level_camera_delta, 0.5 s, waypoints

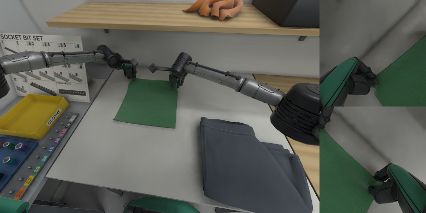R 59 438 505, 0 100 3, 4 -3 100, 0, tips 17 48 121, 21 59 126, 4 54 125, -13 49 122, -27 51 109. L -155 433 571, 2 100 5, -32 5 -95, 0, tips 13 -58 117, 21 -45 122, 2 -55 126, -12 -48 122, -27 -50 109. Base. Head 8 42. Camera 1284, -1 76 65, 100 2 0

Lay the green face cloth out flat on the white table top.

R503518523493504500500t503527484i498476489m501491495r500502500l499501500 L504526529497500501500t506484489i499509494m503511494l500500500 B500500500 E499500
